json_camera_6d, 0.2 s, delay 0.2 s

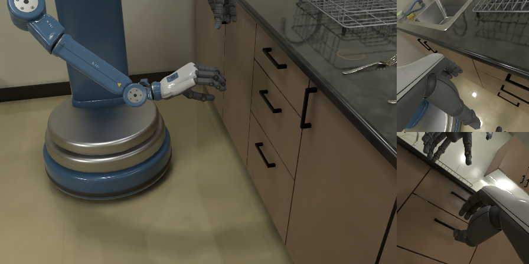R 56 -147 1532, 83 32 45, 52 -74 -42, 43, tips 21 35 177, 30 99 178, 6 98 178, -18 99 173, -39 103 155. L 95 -394 1559, 12 93 33, -36 35 -86, 136, tips 21 15 175, 30 -148 177, 6 -149 178, -18 -150 173, -40 -147 146. Camera 933, -1 -83 -55
{"right": {"position": [0.056, -0.147, 1.532], "rotation": [-0.197, -0.584, 0.787, 0.516, -0.744, -0.424], "gripper": 0.043, "thumb": [0.021, 0.035, 0.177], "index": [0.030, 0.099, 0.178], "middle": [0.006, 0.098, 0.178], "ring": [-0.018, 0.099, 0.173], "little": [-0.039, 0.103, 0.155]}, "left": {"position": [0.095, -0.394, 1.559], "rotation": [0.927, 0.015, -0.376, -0.357, 0.355, -0.864], "gripper": 0.136, "thumb": [0.021, 0.015, 0.175], "index": [0.030, -0.148, 0.177], "middle": [0.006, -0.149, 0.178], "ring": [-0.018, -0.150, 0.173], "little": [-0.040, -0.147, 0.146]}}

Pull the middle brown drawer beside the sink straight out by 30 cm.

{"right": {"position": [0.082, -0.145, 1.546], "rotation": [-0.250, -0.531, 0.810, 0.512, -0.782, -0.355], "gripper": 0.043, "thumb": [0.021, 0.034, 0.177], "index": [0.030, 0.099, 0.177], "middle": [0.006, 0.098, 0.178], "ring": [-0.018, 0.099, 0.173], "little": [-0.039, 0.102, 0.155]}, "left": {"position": [0.094, -0.393, 1.558], "rotation": [0.926, 0.015, -0.377, -0.357, 0.353, -0.865], "gripper": 0.136, "thumb": [0.021, 0.015, 0.175], "index": [0.030, -0.148, 0.177], "middle": [0.006, -0.149, 0.178], "ring": [-0.018, -0.150, 0.173], "little": [-0.040, -0.147, 0.146]}}
